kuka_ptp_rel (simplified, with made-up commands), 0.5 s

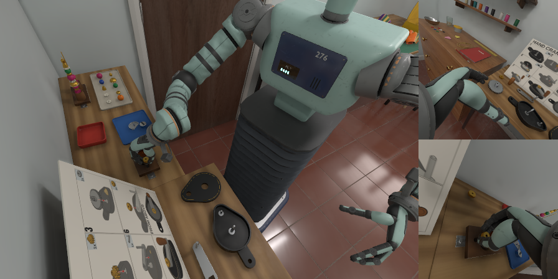R joints 46 25 -34 93 64 -146 144, 537 -191 59, 0 0 -100, 62 -78 0, 14, tips 13 24 105, 20 50 105, 6 51 106. L joints -51 83 19 144 1 -31 172, 340 324 153, 54 -71 -45, -72 -67 19, 81, tips 13 10 103, 18 -89 104, 3 -89 105. Torso joints 274. Base. Camera 682 184 601, -50 -42 -76, -71 70 8

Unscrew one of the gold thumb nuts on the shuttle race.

R: PTP_REL {A1 -0.18, A2 0.05, A3 0.02, A4 0.19, A5 -0.03, A6 -0.02, A7 0.03}
R: GRIP(0.0)
R: SET_thumb({thumb_x 1.1, thumb_y 20.2, thumb_z -5.4})
R: SET_index({index_x -1.9, index_y -4.5, index_z -2.6})
R: SET_middle({middle_x -0.5, middle_y -4.5, middle_z -4.2})
L: PTP_REL {A1 0.04, A2 0.04, A3 -0.03, A4 0.06, A5 0.04, A6 -0.12, A7 0.03}
